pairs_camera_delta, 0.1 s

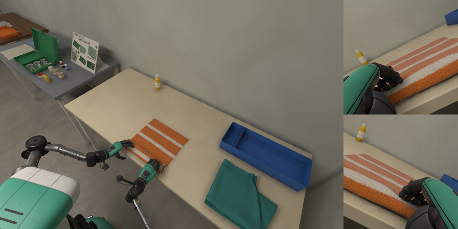R -134 317 992, 5 18 98, 52 -85 12, 75, tips 15 2 124, 21 92 125, 4 92 125, -12 92 122, -28 93 108. L -279 240 1060, 48 40 78, -52 85 -12, 72, tips 15 -4 124, 21 -91 125, 4 -93 125, -13 -90 121, -28 -91 108. Base. Camera 1761, 1 -68 -74

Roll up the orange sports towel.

R: position x=-5 y=+7 z=-1 rotation rx=+5.6 ry=+2.7 rz=-2.4 grip=-4 thumb thumb_x=+0 thumb_y=+2 thumb_z=+0 index index_x=+0 index_y=-3 index_z=+0 middle middle_x=+0 middle_y=-3 middle_z=+0 ring ring_x=+0 ring_y=-2 ring_z=+0 little little_x=+1 little_y=-2 little_z=+1 | L: position x=-4 y=+8 z=-1 rotation rx=+4.9 ry=+2.9 rz=-2.6 grip=-3 thumb thumb_x=+0 thumb_y=-1 thumb_z=+0 index index_x=+0 index_y=+1 index_z=+0 middle middle_x=+0 middle_y=+3 middle_z=+0 ring ring_x=+0 ring_y=+1 ring_z=+0 little little_x=+1 little_y=+0 little_z=+0
